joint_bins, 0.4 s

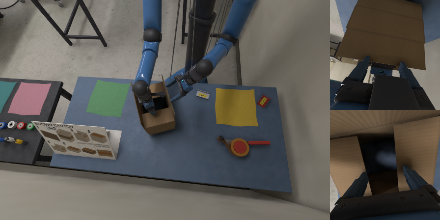R joints -16 28 72 5 -101 66, 568 -56 196, -5 7 -100, 76 65 0, 94. L joints -10 -5 120 29 -76 143, 489 36 290, 48 -57 -67, 76 65 0, 81. Torso joints 842. Base. Camera 833 208 1067, -29 -19 -94, -41 91 -6

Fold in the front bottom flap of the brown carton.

128 128 128 128 128 128 254 124 132 123 125 130 131 219 128 128 128 128
